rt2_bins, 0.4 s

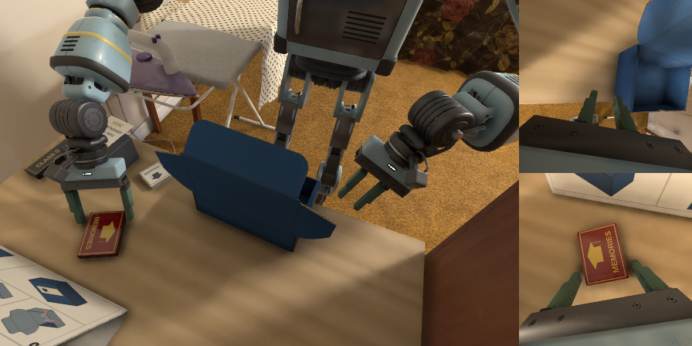R 646 -349 20, 43 21 -88, 42 -91 -1, 90. L 466 133 92, 31 -38 -87, -19 -92 34, 30. Base. Camera 838 43 565, -60 -17 -78, -33 94 4

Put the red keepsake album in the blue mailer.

0 144 135 126 128 128 128 45 128 128 128 128 128 128 186 128 128 128
